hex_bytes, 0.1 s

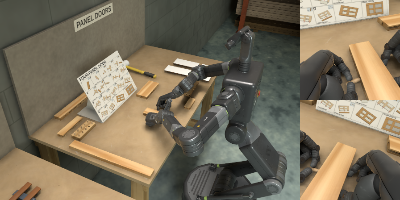R 89 1084 1451, -18 91 -36, -89 0 45, 17, tips 15 24 125, 15 69 125, 7 44 74, -10 40 66, -22 39 59. L 45 1101 1375, 22 84 50, 91 0 -41, 0, tips 18 -36 107, 19 -53 108, 7 -44 65, -10 -42 58, -22 -41 53. Base. Camera 1100, 1 57 82, 100 -1 0

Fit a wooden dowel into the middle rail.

800800800800800800D1A8008008008008008008008008008008008008008008008107FF80F800800800FFF800800800800800800800800800800800800800800800800800800
